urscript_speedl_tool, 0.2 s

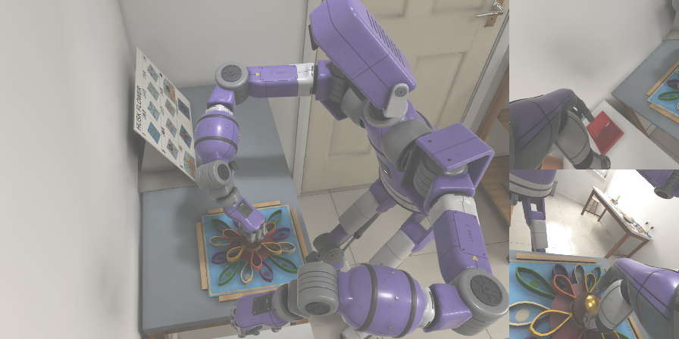R -13 1039 713, 0 100 0, 83 0 -55, 14, tips 14 26 124, 16 67 125, 6 43 70, -10 40 62. L -3 885 388, 0 100 -1, 100 0 -8, 41, tips 15 -8 124, 15 -85 125, 6 -43 74, -10 -41 66. Base. Camera 1106, 0 74 68, 100 1 0

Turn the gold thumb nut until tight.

speedl(in_tool([0.000, 0.000, 0.000, 0.02, 0.00, 1.50]), a=5) # right
rq_move(255) # right
set_thumb([0.000, 0.000, 0.000]) # right
set_index([0.000, 0.000, 0.000]) # right
set_middle([0.000, 0.001, -0.009]) # right
set_ring([0.000, 0.003, -0.014]) # right
speedl(in_tool([0.000, 0.000, 0.000, 0.00, 0.00, 0.00]), a=5) # left
rq_move(147) # left
set_thumb([0.000, 0.000, 0.000]) # left
set_index([0.000, 0.000, 0.000]) # left
set_middle([0.000, 0.000, 0.000]) # left
set_ring([0.000, 0.000, 0.000]) # left
set_base([0.000, 0.000, 0.00])
